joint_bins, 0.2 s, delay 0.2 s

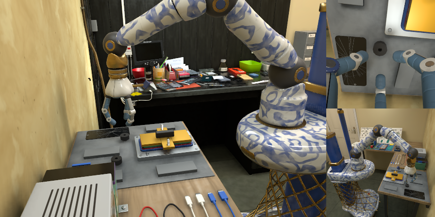R joints 4 44 -32 80 24 63 -90, 559 -212 79, 0 1 -100, 63 78 1, 44, tips 0 -30 147, 26 15 147, -26 15 147. Torso joints 490. Base. Camera 748 570 418, -37 -86 -36, -91 41 -3

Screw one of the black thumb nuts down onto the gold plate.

131 134 132 130 130 119 126 81 128 128 128 128 128 128 128 128 128 128 128 128 128
